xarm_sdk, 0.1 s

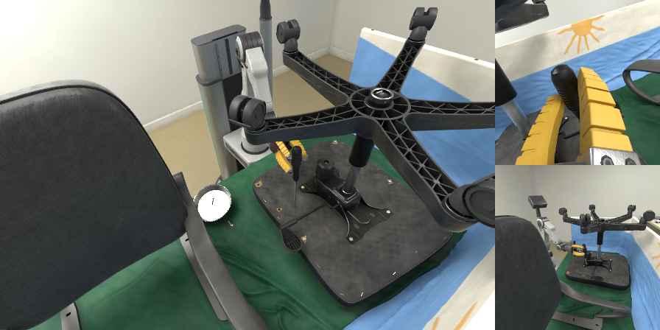R 493 -146 1023, 94 -32 10, -32 -95 -4, 39. Camera 837 -494 1549, -59 33 -74, 56 82 -9
arm.set_servo_cartesian([492.7, -145.9, 1022.9, -21.4, -83.9, -177.2])
arm.set_gripper_position(330)

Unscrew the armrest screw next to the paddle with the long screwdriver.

arm.set_servo_cartesian([492.8, -145.9, 1021.7, -21.4, -83.9, -177.2])
arm.set_gripper_position(247)
